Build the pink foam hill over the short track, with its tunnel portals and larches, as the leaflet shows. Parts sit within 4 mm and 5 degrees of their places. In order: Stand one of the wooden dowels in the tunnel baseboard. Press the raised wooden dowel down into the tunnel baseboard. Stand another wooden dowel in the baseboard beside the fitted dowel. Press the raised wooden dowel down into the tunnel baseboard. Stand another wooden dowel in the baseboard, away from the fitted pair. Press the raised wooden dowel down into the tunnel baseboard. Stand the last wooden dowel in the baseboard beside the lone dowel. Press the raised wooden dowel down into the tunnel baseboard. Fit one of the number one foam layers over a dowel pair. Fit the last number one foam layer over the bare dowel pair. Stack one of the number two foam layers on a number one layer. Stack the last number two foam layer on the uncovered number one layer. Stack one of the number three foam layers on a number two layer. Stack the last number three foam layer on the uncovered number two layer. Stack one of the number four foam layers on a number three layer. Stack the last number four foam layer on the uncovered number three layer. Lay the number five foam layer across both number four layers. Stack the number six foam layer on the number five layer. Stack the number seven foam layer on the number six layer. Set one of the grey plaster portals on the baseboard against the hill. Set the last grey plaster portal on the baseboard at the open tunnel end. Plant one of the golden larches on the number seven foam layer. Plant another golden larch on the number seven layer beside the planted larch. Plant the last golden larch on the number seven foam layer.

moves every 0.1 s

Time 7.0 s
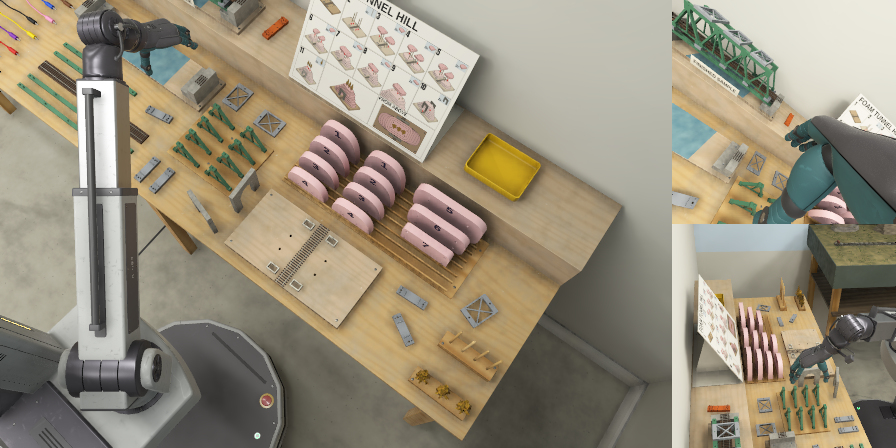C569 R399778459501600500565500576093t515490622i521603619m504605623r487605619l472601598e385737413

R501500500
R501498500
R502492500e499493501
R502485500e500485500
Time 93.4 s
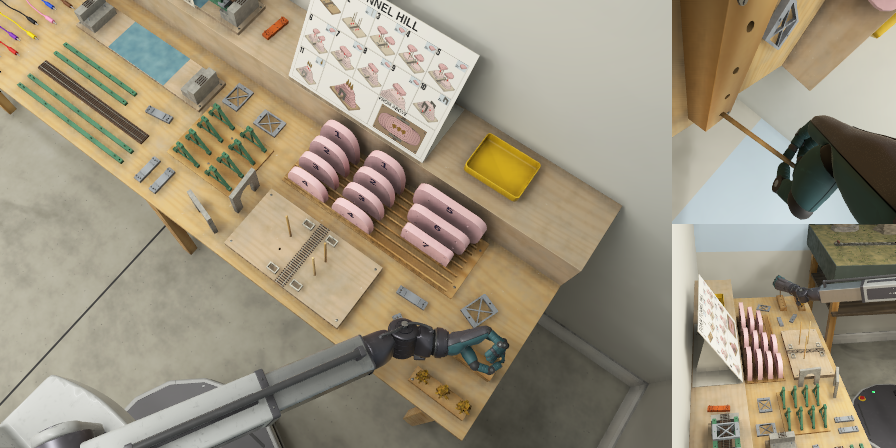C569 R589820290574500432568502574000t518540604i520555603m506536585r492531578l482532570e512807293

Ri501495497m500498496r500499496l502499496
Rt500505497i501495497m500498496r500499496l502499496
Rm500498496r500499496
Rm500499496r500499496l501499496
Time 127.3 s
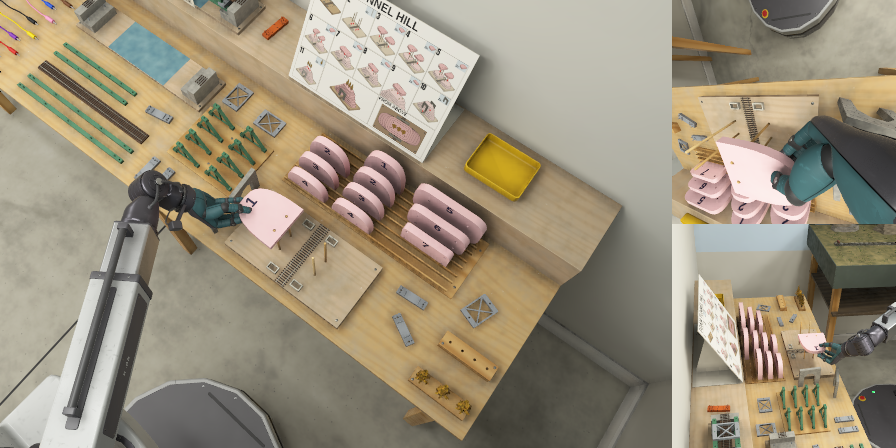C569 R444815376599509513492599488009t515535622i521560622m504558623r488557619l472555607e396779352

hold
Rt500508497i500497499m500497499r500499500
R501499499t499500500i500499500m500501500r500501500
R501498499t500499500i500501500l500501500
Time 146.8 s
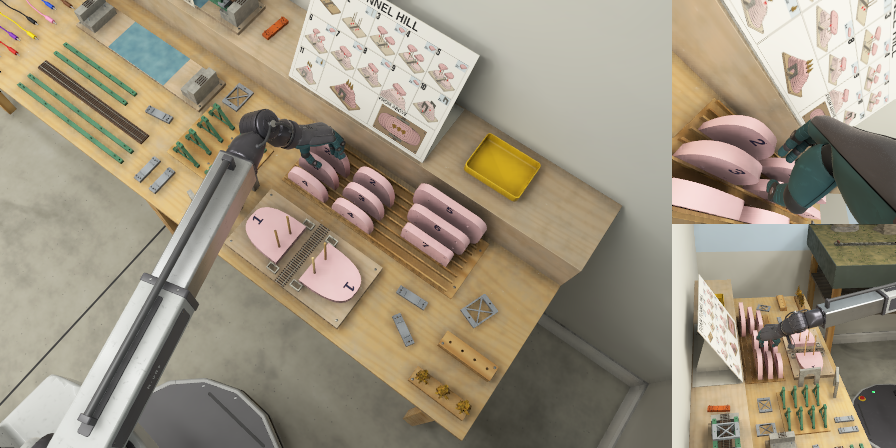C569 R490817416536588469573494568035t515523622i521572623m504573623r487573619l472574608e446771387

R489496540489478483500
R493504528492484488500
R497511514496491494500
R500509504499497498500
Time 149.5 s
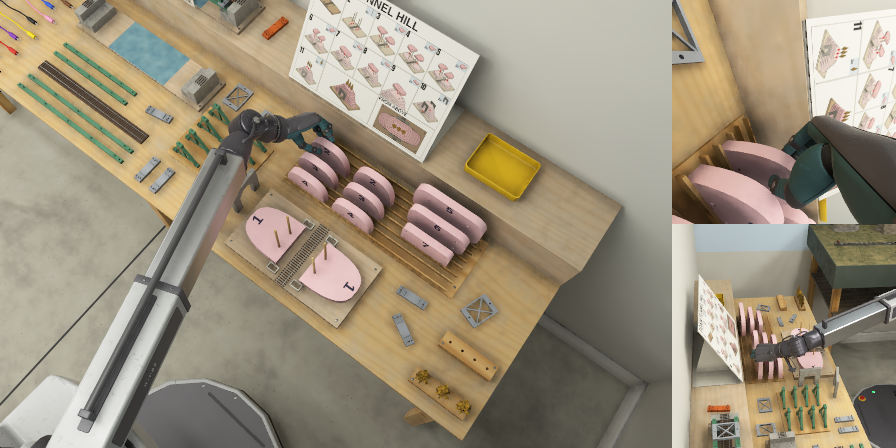C569 R488829429560574470553492585019t515529622i521562622m504564623r487562619l472558608e439787395

Rt500503499i500501500m500499500l500498500
Rt501510498i500499500m500497499r500498500l500502500
Rt501515495i500495499m501496498r500498499
Rt501517494i500490498m501495498r500497499
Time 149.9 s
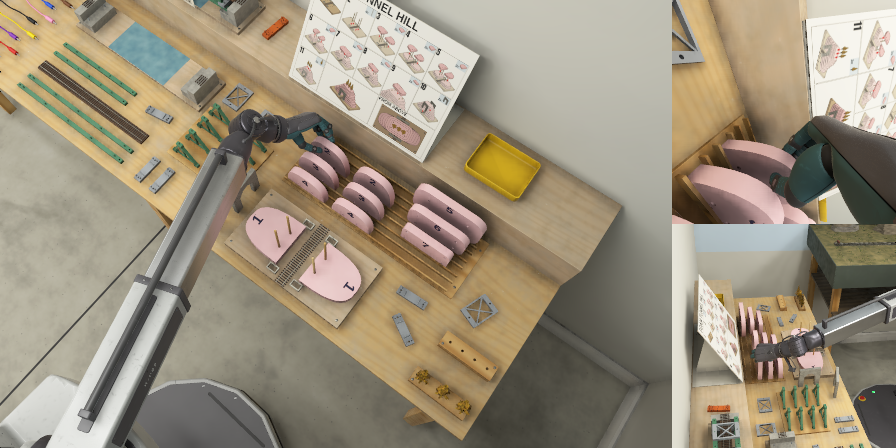C569 R488829429560574470553492585015t515533622i521562623m504562623r487562619l472559608e439787395

Rr501496499l500501500
Ri499490498m500495499r501497499
R501497499t501515495l500499500
R501486499
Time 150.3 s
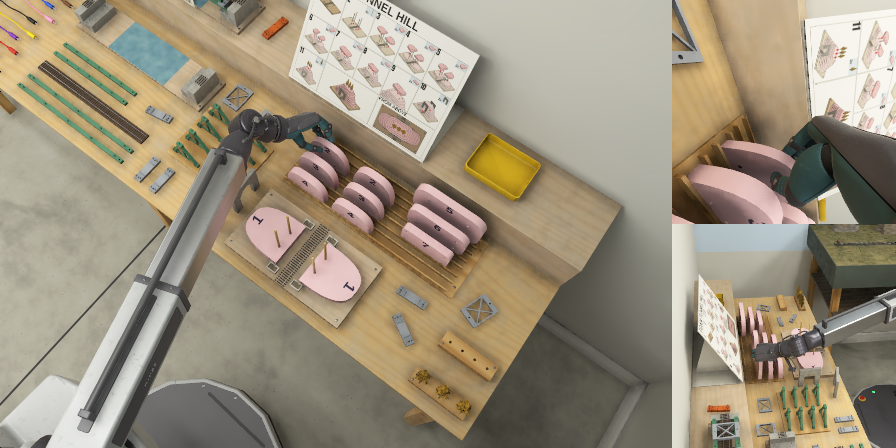C569 R488828429560574470553492585011t515534621i520559622m504560622r488560619l472559608e439786395

R501473499i500493498
R500457499499500500500
R498445497497498499500
R492450489489494498500
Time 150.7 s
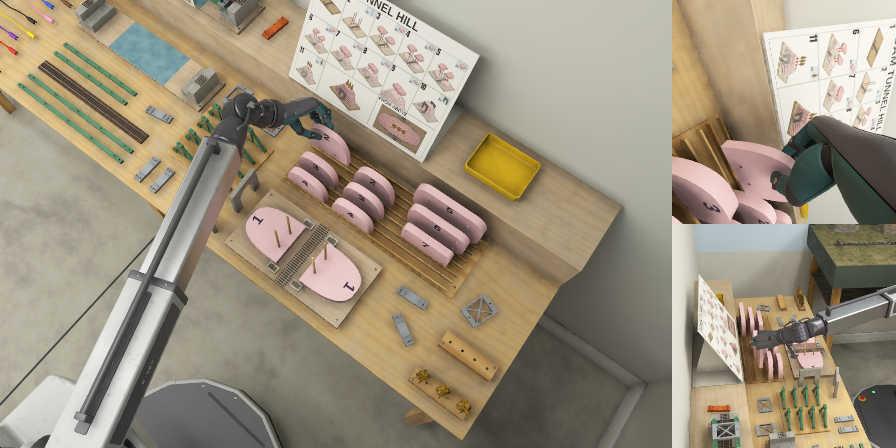C569 R487808428561573469551495586010t515534621i521559622m504560622r488560619l472558608e439771394

R486462481481490496500
R482478477476487495500
R480491474474486495500
R480499473473486495500
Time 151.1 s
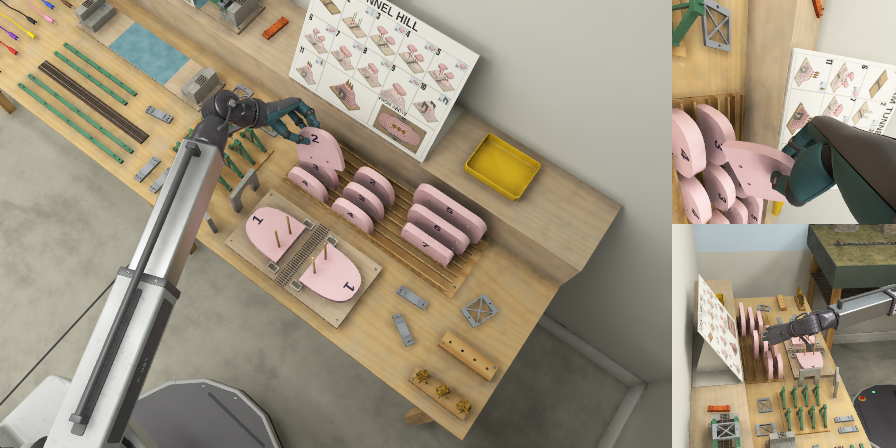C569 R479800417573554459534523591010t515534621i521559622m504560622r488560619l472558608e431762389

R479499473472485495500
R480499472472485496500
R480499472473485497500
R480500473473485497500
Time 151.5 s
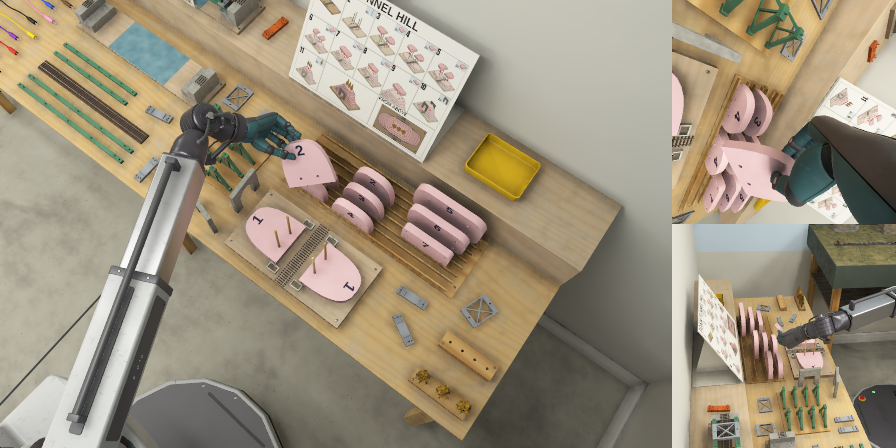C569 R470798405586532460516557581010t515534621i521559622m504560622r488560619l472558608e422762381

R481500472473485497500
R481499471473484497500
R480498471473484498500
R481498471473484498500
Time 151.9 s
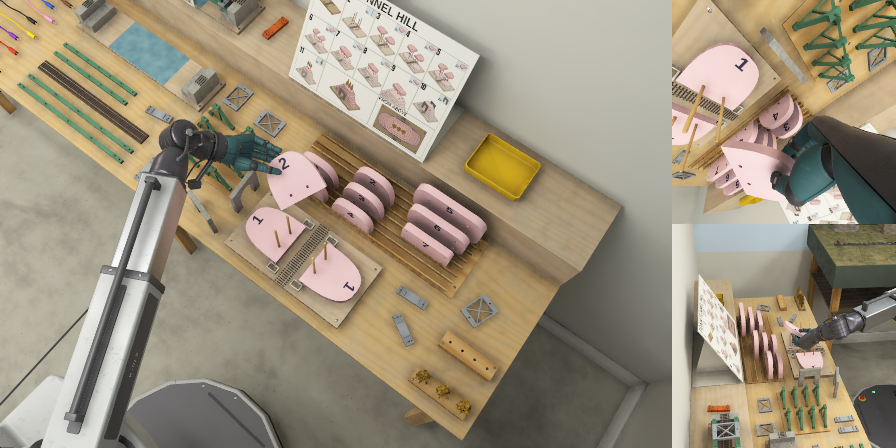C569 R462797394595514473503584554010t515534621i521559622m504560622r488560619l472558608e413763372

R481499472473484499500
R481498471473484499500
R482498471473484499500
R482497471473484499500t502514495r499500500
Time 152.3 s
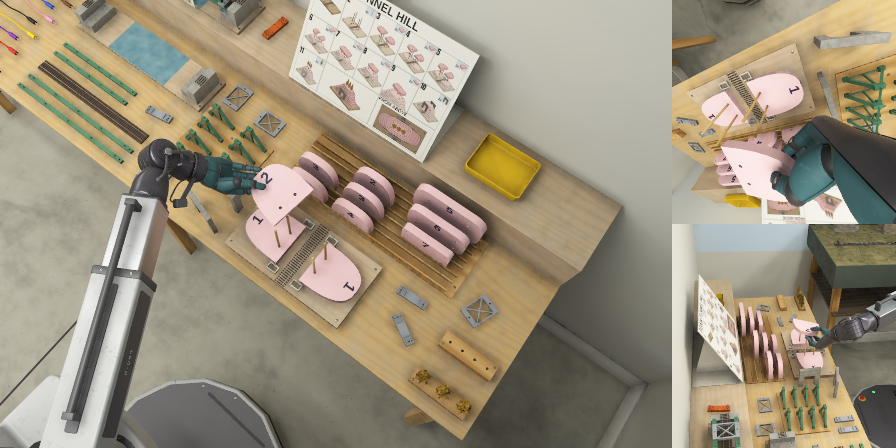C569 R454796382600505494496599517010t515534621i521559622m504560622r488560619l472558608e404764361

R483500472475485500500
R487512479481489500500
R493524487488493500500
R498528495494497501500
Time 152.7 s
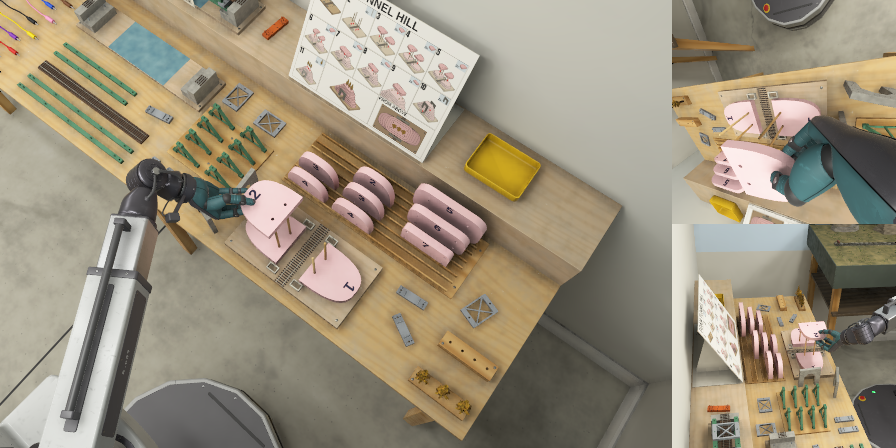C569 R449802374600504508497600492010t515534621i521559622m504560622r487560619l472558608e399769352

R501525499
R502515500
hold
hold
R501500500
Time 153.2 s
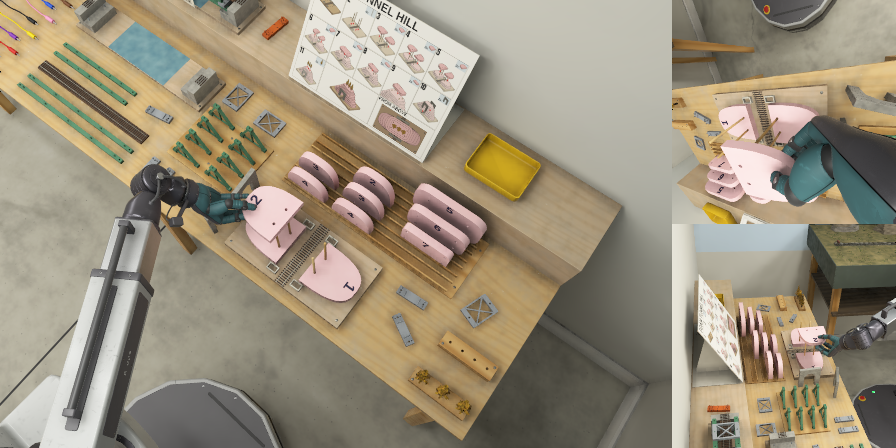C569 R449807374600505508496600491010t515534621i521559622m504560622r487560619l472558608e399774352

hold
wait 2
R501503499503500500500
R501505498505500501500
R501506498504500501500
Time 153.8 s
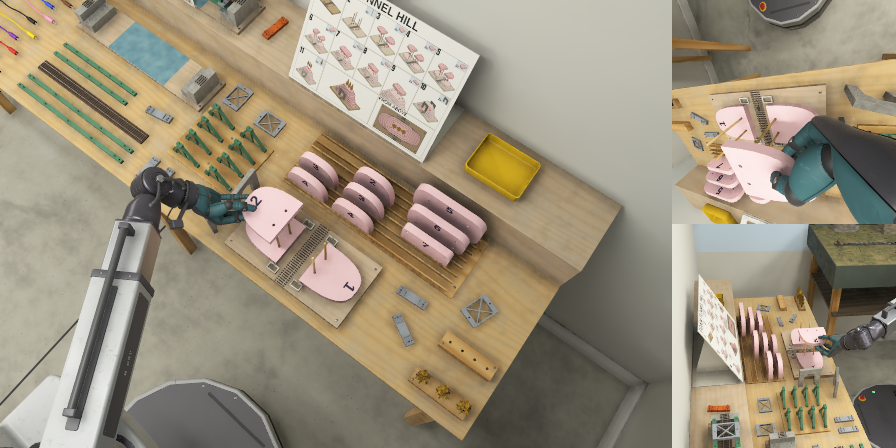C569 R449808374600505508495600495010t515534621i521559622m504560622r487560619l472558608e399775350

R501507499502500501500
R502506500
R502505500
R501506500501500500500
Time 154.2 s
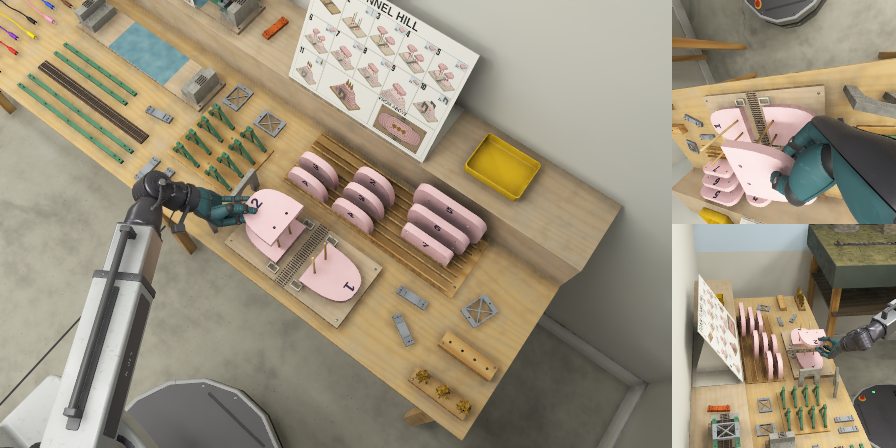C569 R449811374599506508494600496010t515534621i521559622m504560622r487560619l472558608e399777350

R500508500
R500508500
R500508500
R501507500
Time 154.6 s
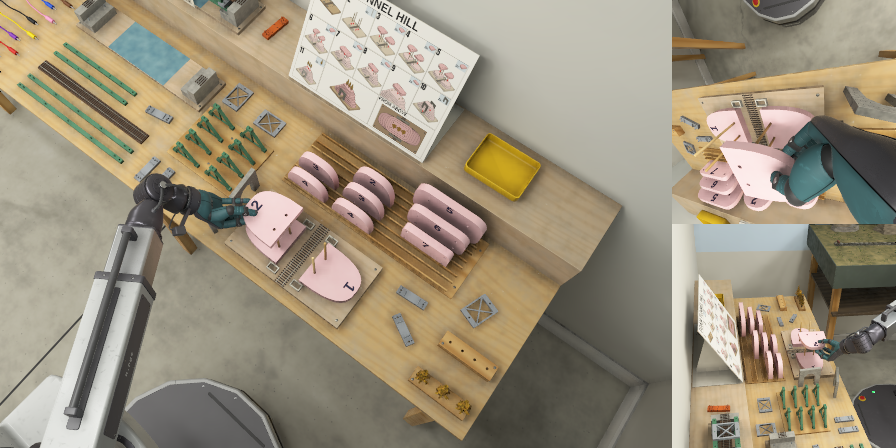C569 R448814374600505508495600497010t515534621i521559622m504560622r487560619l472558608e399780350

R501505500
hold
R501501500
hold
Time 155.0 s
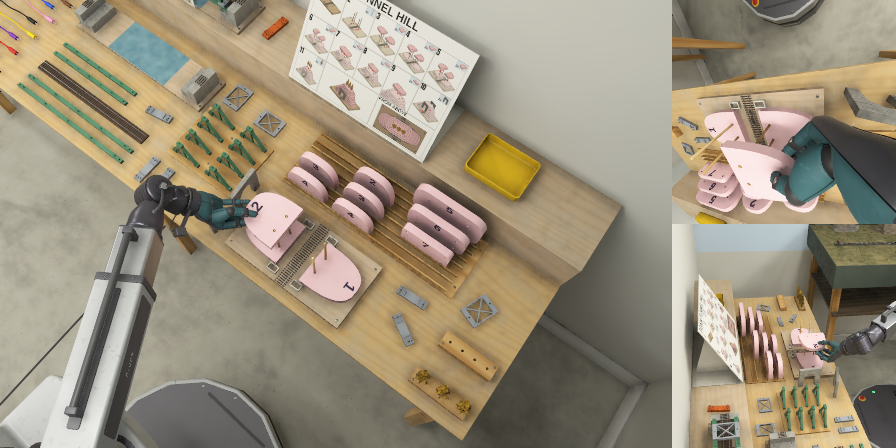C569 R448816374599505508495600497010t515534621i521559622m504560622r487560619l472558608e399781350

hold
hold
R501499500t501507498i500496499m500498499
Rt500501500i500499500m500501500
R501498500t500499500i500501500r500501500l500501500
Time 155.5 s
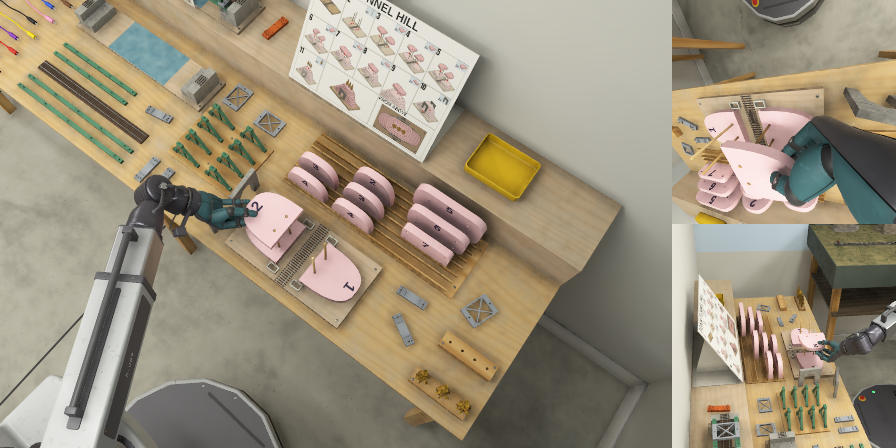C569 R448815374599506508495600497011t515533622i521559622m504560622r487560619l472558608e398780350

Rm500501500
R502498499500494500500t500500499i500501500m500501500r500502500l500502500
R504499497500488500500t500500499i500501500m500501500r500502500l500502500
R505502495500486500500t500496499i500505500m500505500r500505500l500506500
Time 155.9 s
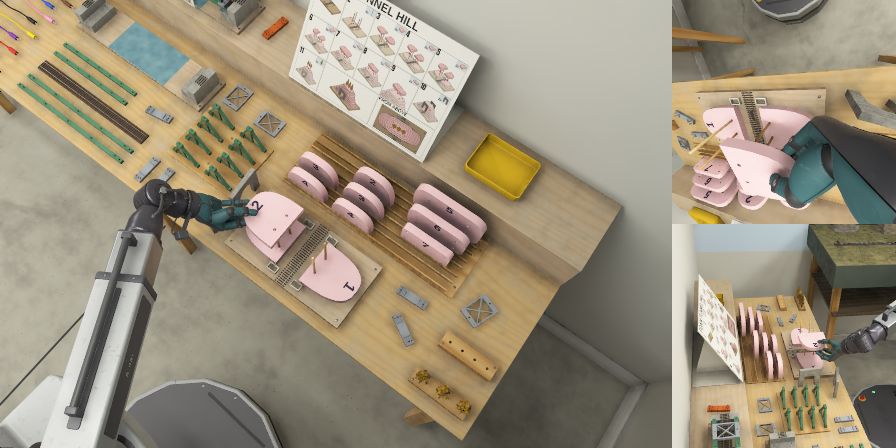C569 R449815374598506517495600497016t515531622i521561623m504562623r487562619l472560608e399780345

R505507496500486500500t500492500i500511500m500508500r500509500l500508500
R504513496500485500500t500490500i500511500m500509500r500509500l500509500
R504517497500485500500t500494500i500507500l501508500
R505521497500485500500t500498500i500502500l500507500
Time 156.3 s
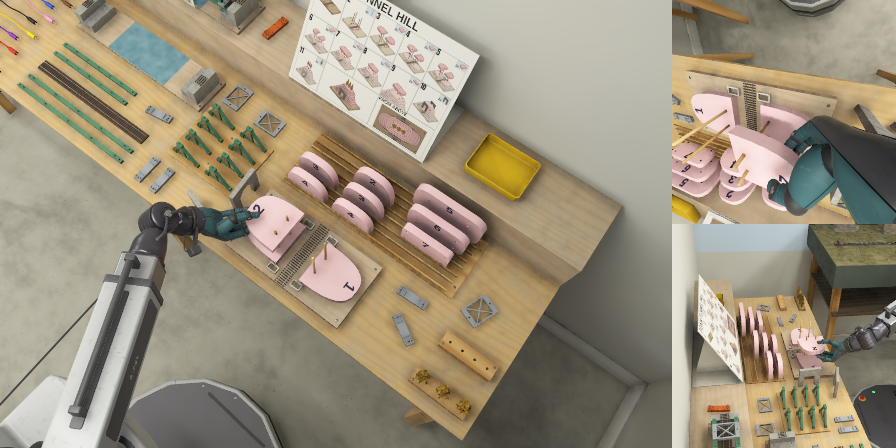C569 R450820373593505537496600496034t515523621i521572623m504571623r487572619l473569608e401784335

R505523497500486500500
R503518498500491501500
R502510499499497502500
R502507500496500507500l500501500
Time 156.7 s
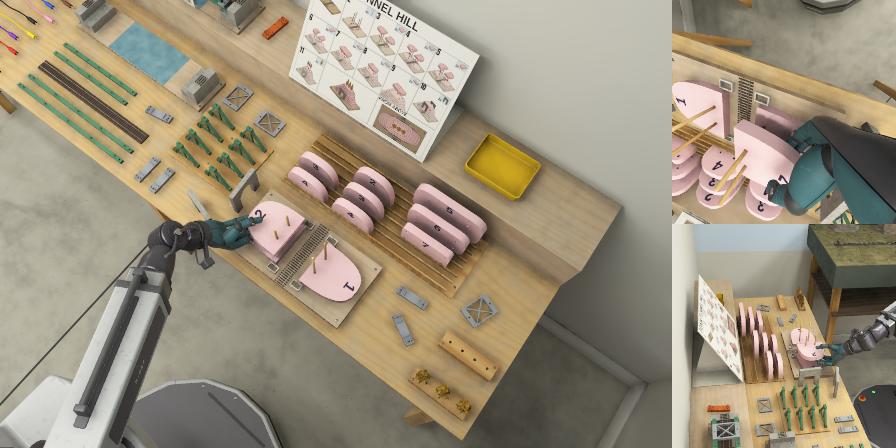C569 R450827372587506550496600495035t515523621i521573623m504572623r487572619l472574608e403789329

R503506501493500512500
R503506501492500515500
R502506500492500516500
R499505499491500516500
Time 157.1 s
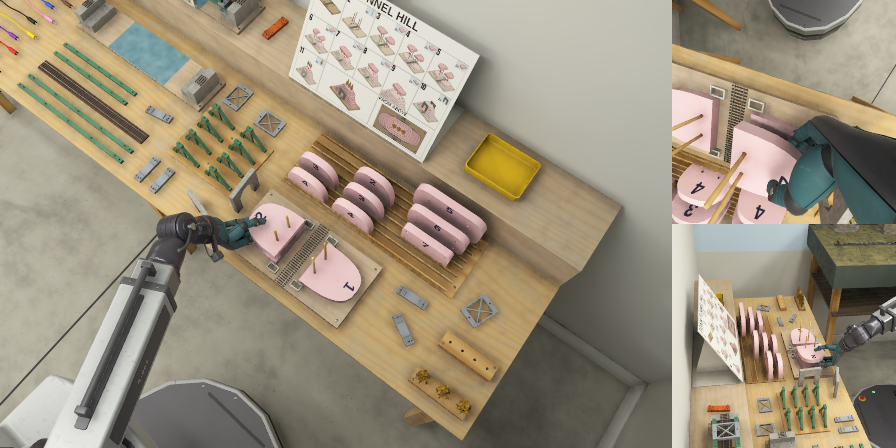C569 R451831372583529547476596484035t515523621i521573623m504572623r487572619l473574608e410784333

R496504498491500516500
R492503495491500516500
R488501493492500514500
R485500491495500509500
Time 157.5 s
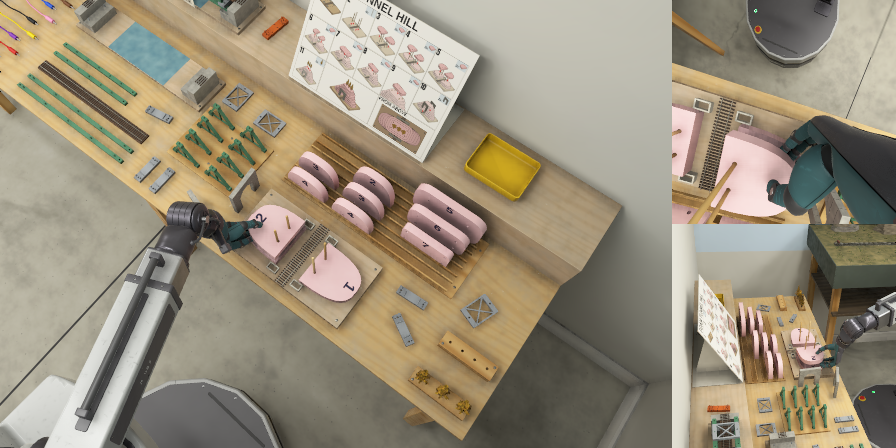C569 R447833371575550543458587473035t515523621i521573623m504572623r487572619l473574608e414779336

R484500490
R490500493
hold
R501500500
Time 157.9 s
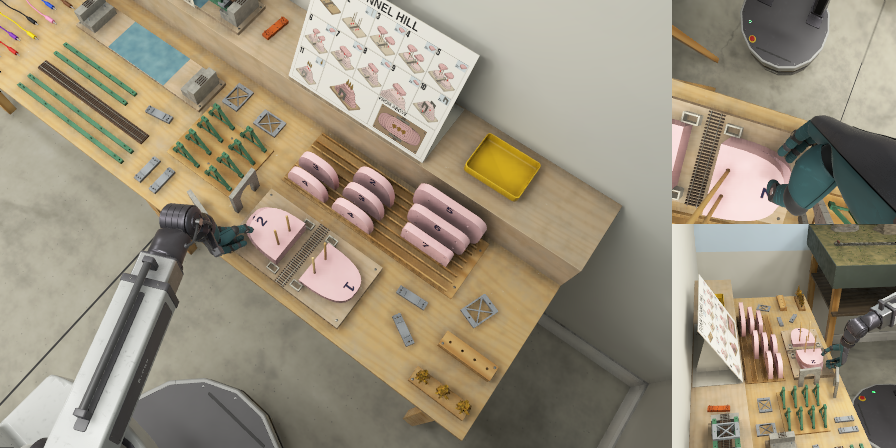C569 R442833367573555541454584471035t515523621i521573623m504572623r487572619l473574608e412778334

hold
hold
hold
R502487500
R502472500501501500500
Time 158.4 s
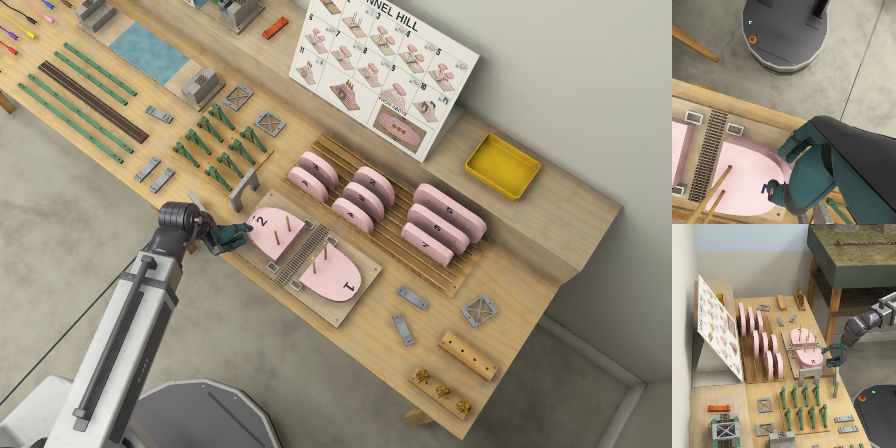C569 R442829367573555541454584471035t515523621i521573623m504572623r487572619l473574608e412776334

R505457502502504502500
R511450504504508504500
R521463510508517508500
R530482515512525511500
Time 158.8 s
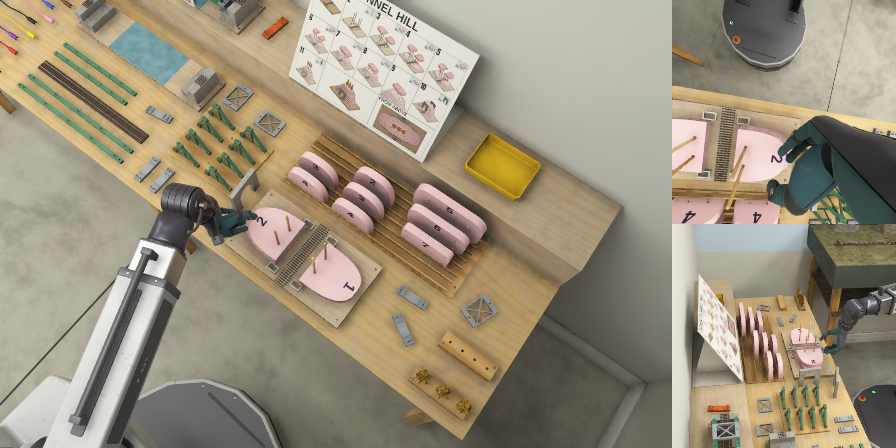C569 R447813370574558532442581488035t515523621i521573623m504572623r487572619l472574608e417761336

R534493517513529513500
R534495516513529514500
R534496516513529514500
R534496515512529514500
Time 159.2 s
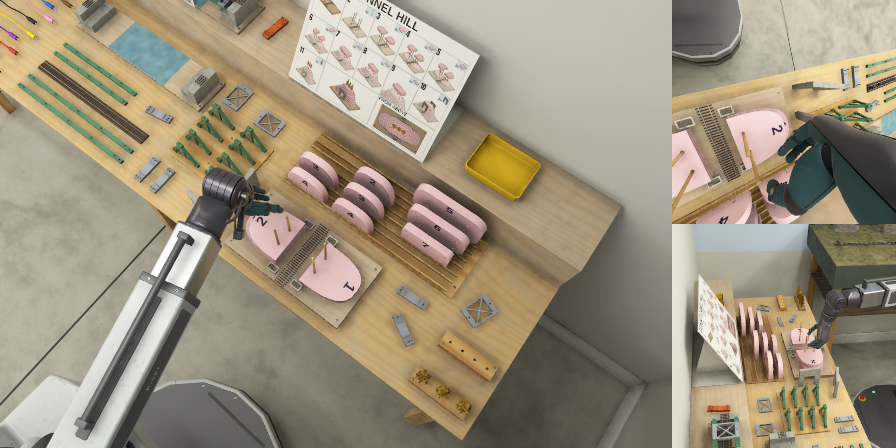C569 R461811377571570512431565530035t515523621i521573623m504572623r487572619l473574608e434758342

R534495515512529515500
R535495515512529515500
R535496514512528515500
R534496514512528516500
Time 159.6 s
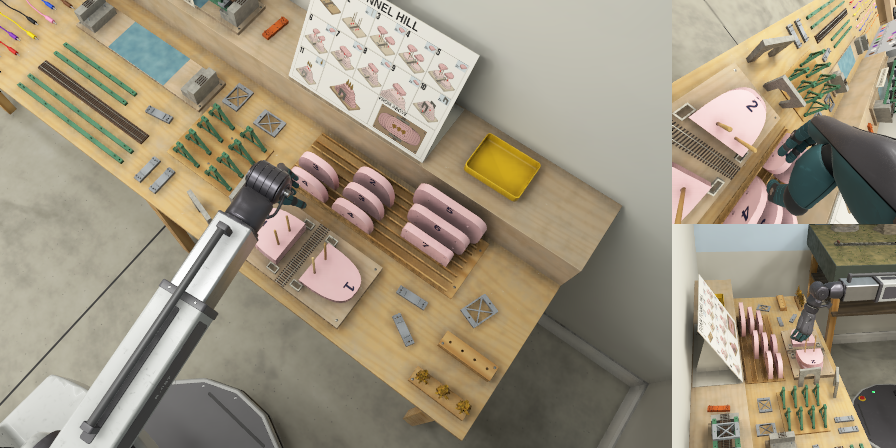C569 R475810383555584497440542568035t515523621i521573623m504572623r487572619l473574608e453756346

R534496514511528517500
R536496513511528517500
R535496512511528517500
R535496512511528517500
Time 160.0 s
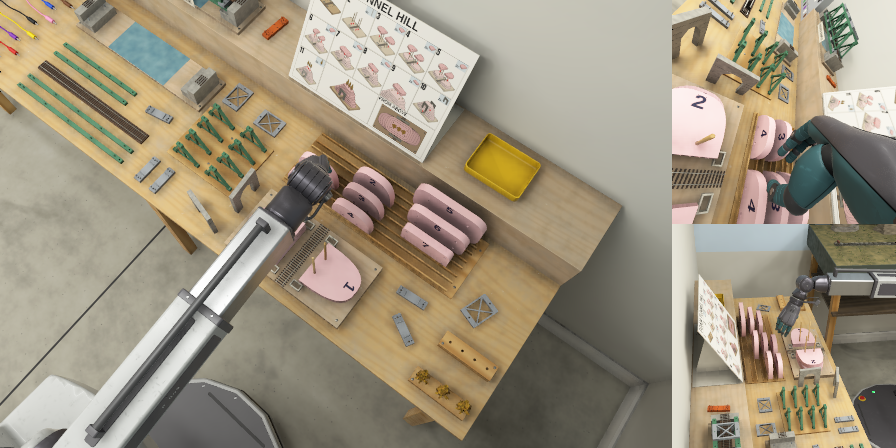C569 R489808388529596493468516593035t515523621i521573623m504572623r487572619l473574608e471755347

R535497513511528518500
R535497512511527518500
R535497511511527519500
R535498511511526519500
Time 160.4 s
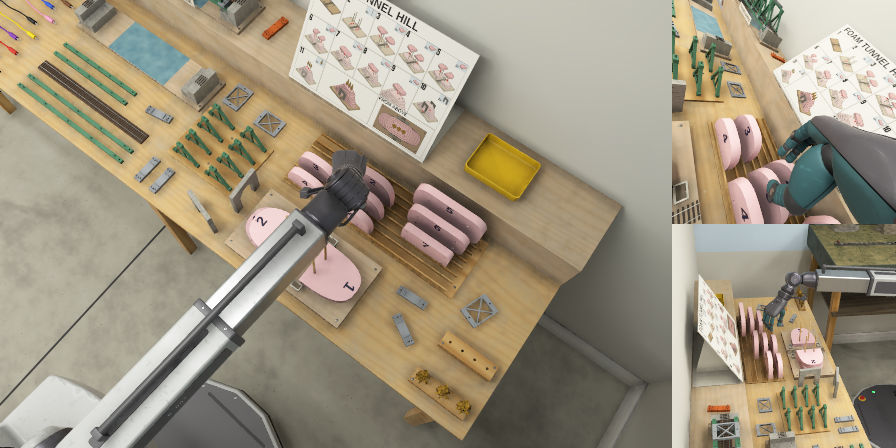C569 R502807394500600503506497600035t515523621i521573623m504572623r487572619l473574608e487758346

R534498511512526520500
R534499510512526520500
R534499510512526520500
R532500510512525520500
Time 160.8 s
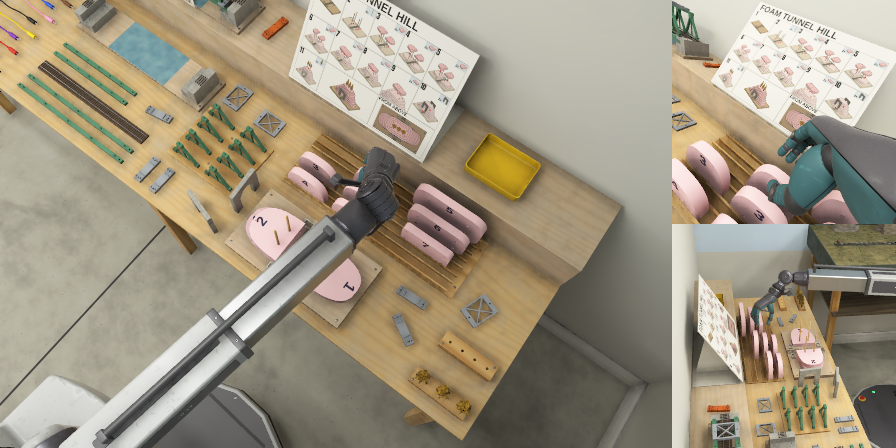C569 R516807400475594525546489588035t515523621i521573623m504572623r487572619l473574608e500762344

R527508508510521517500
R520517506508515513500
R512522503505509507500
R504523500
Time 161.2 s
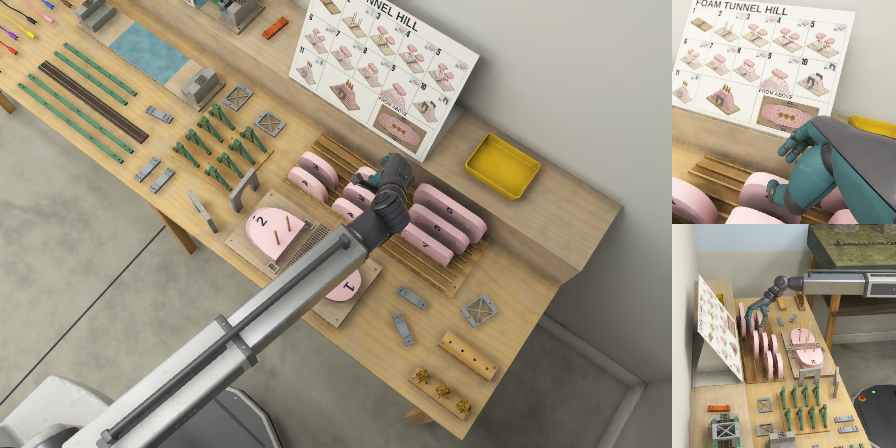C569 R523814403466586539564490577035t515523621i521573623m504572623r487572619l473574608e507772343

R500514500
hold
R500500500
hold
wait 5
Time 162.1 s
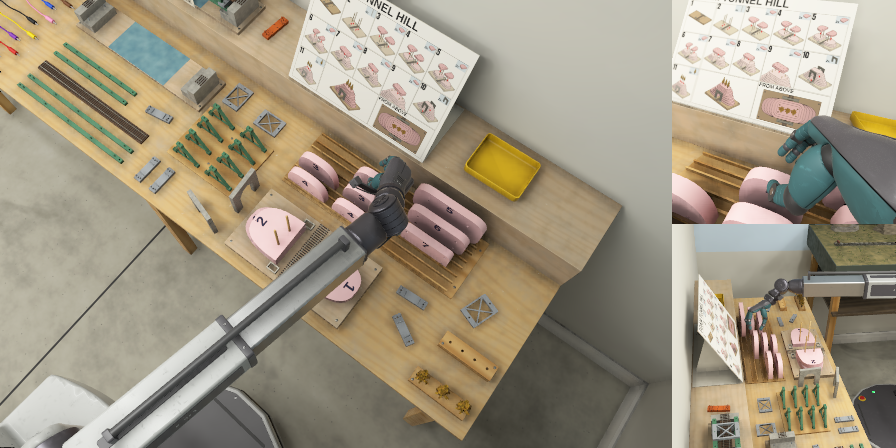C569 R522816403467586539563490577035t515523621i521573623m504572623r487572619l473574608e507775343

R500510501499500499500t500503500i500498500m500497500r501498500l500498500
R500521501t500504500i500497500m500496500r501496500l500496500
R500524501499500500500i500497500m500496500l500496500
R500522500499500500500t500503500i500497500m500496500r500496500l500495500
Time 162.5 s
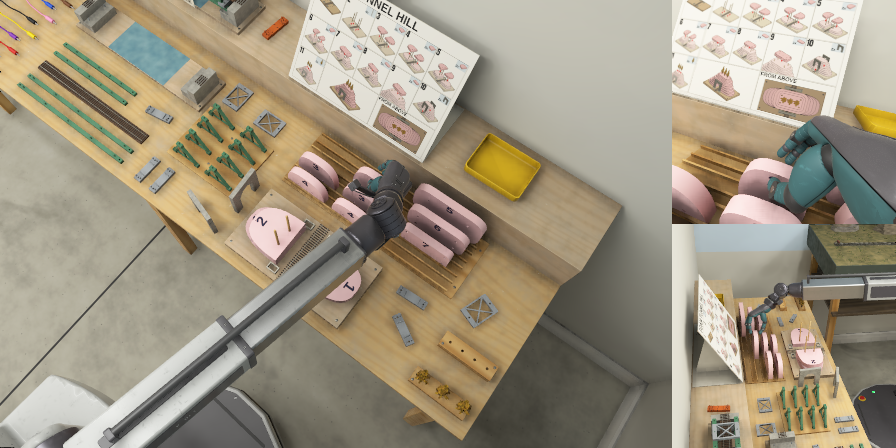C569 R522823403467587538563490577028t515526621i521570623m504568623r488569619l473571608e506781343

R500513500t500503500i500497500m500496500r500496500l500494500
Ri500497500m500496500
R501501499t500503500i500497500m500496500r500496500l500495500
R501500499t500503500i500497500m500496500r500497500l500495500
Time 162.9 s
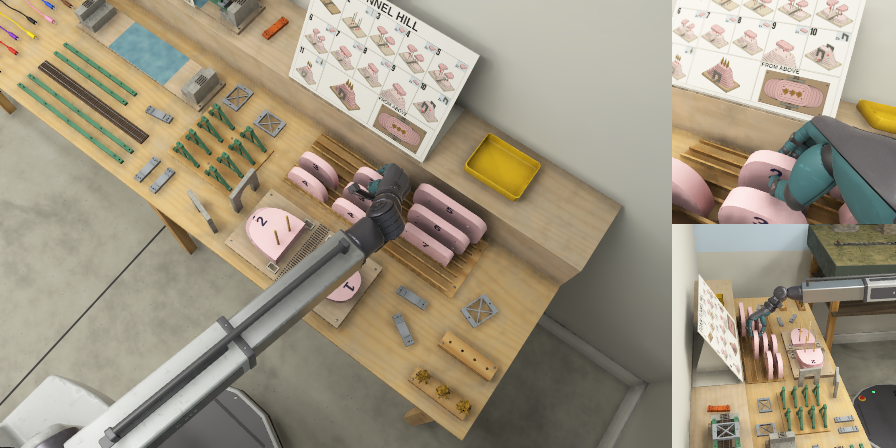C569 R522826403468587538563490577021t515529622i521566623m504564623r488565619l472565608e506783343

Rt500503500i500497500m500496500r500496500l500495500
Rt500499500i500496500m500501500r500496500l500495500
Rm500501500l500501500
Ri500496500r500496500l500501500
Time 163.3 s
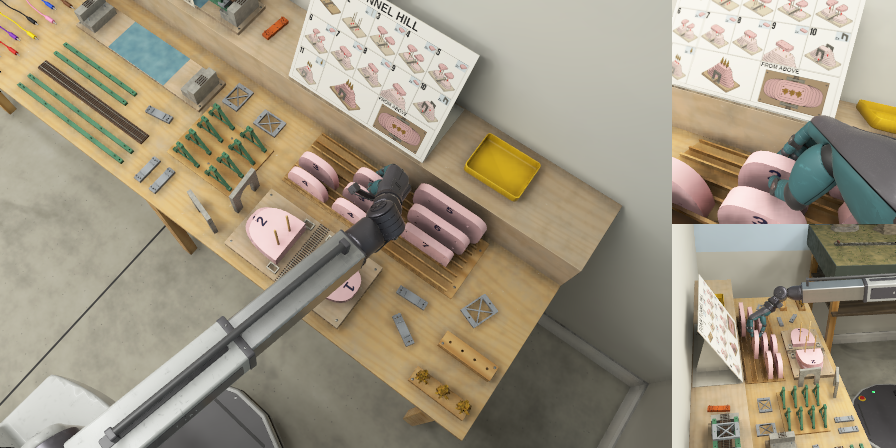C569 R522826403468587537563490577020t515528622i521562623m504563623r488561619l472561608e506783343

Ri500496499r500501500
Ri500495499
hold
Rt500507498i499500500m500499499l500498500
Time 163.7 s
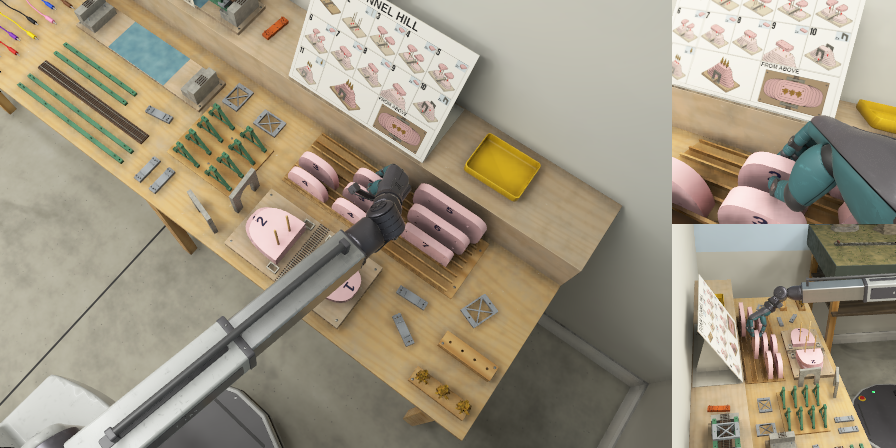C569 R522826403468587537563490577019t515527622i521559622m504563623r488561619l472562608e506783343

Rt501513496i500497499m500497498r500499500
Rt502518494i500494498m500496498l500498500
Rt501515495i500491497l501497500
Rt501513496r500498499
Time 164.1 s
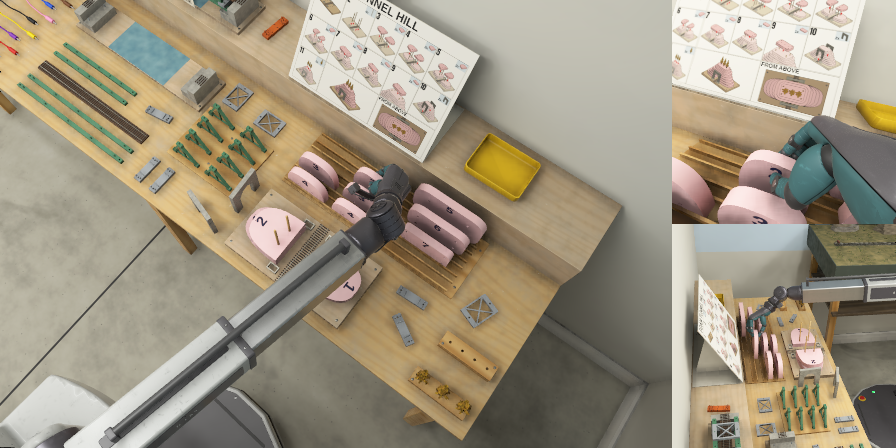C569 R522826403468587537563490577013t516532621i521560622m504561622r488561619l472560608e506783343

Ri499491498
Rm500498500r500499500l500499500
Ri499491498m500497500l500499500
Rt500512496i500490497m500496499l500498500
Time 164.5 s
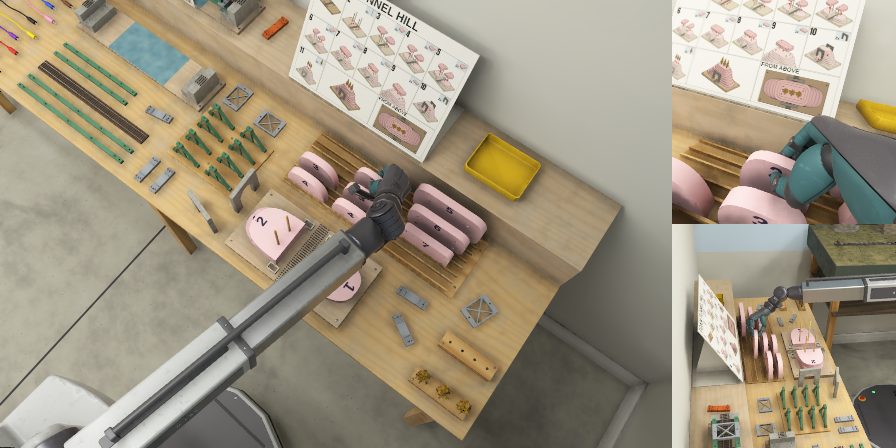C569 R522826403468587537563490577011t516533621i521559622m504559622r488560619l472559608e506783343

Rt501514496i500490497m500496499
R500498500
R500486500
R500472500
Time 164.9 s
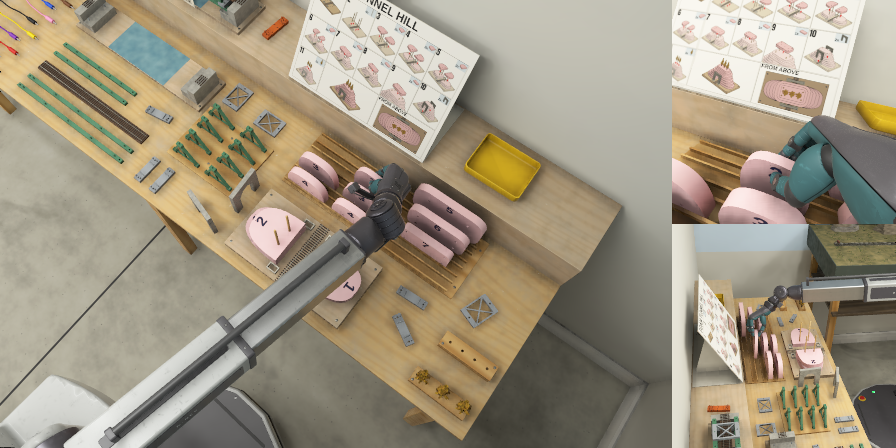C569 R522824403468587537563490577010t516533621i521558622m504558622r488560619l472558608e506781343

R500455498500501501500
R499444495500502504500
R497448486501506511500
R495461476501511519500
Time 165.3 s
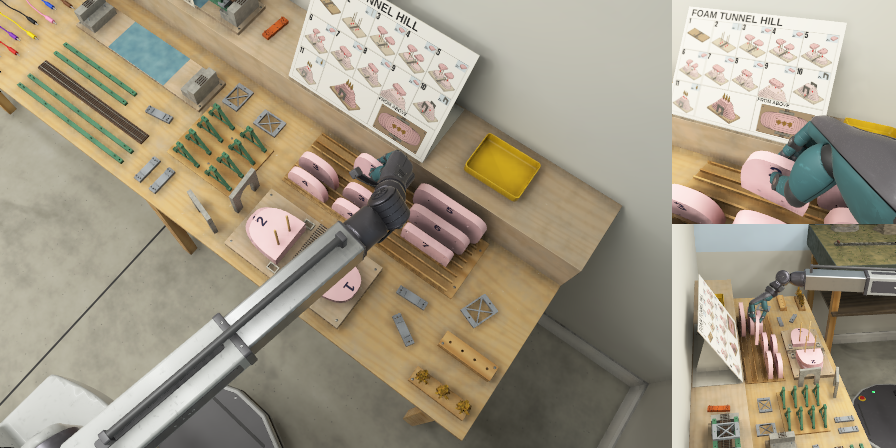C569 R521804400463584539567495574010t516533621i521558622m504558622r488560619l472557608e506764341

R493477469501514525500
R491490467500515527500
R491496466500515528500
R491497466499516528500
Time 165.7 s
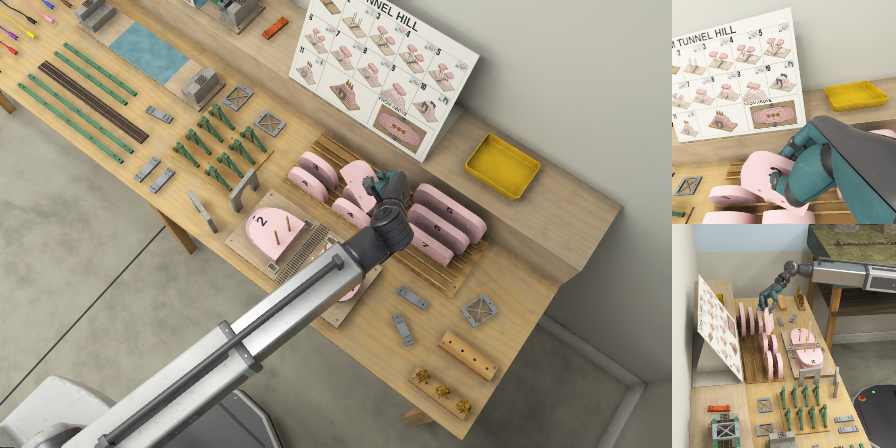C569 R517796387444566550579523557010t516533621i521558622m504558622r488560619l472557608e505759327

R490498465499516528500
R489498465499516528500
R489497464498516528500
R490497464497516528500
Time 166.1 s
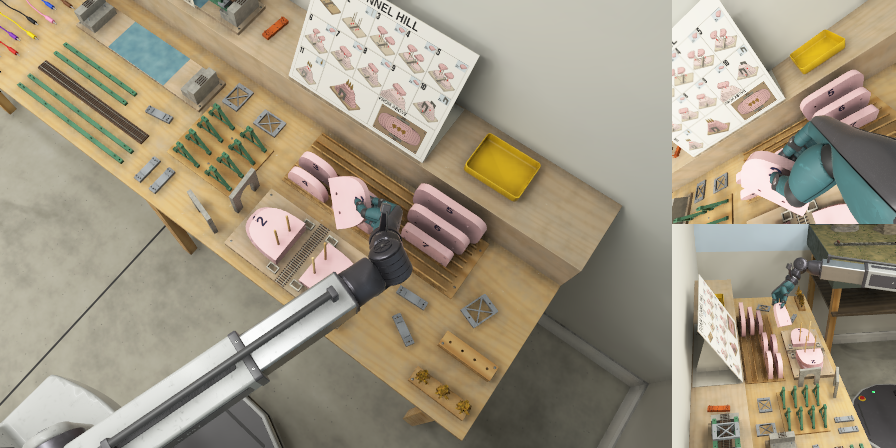C569 R512794372436542564574556537010t516533621i521558622m504558622r488560619l472557608e503760313

R489497465497516528500
R489498464497516528500
R488498464496515528500
R487497465495515527500
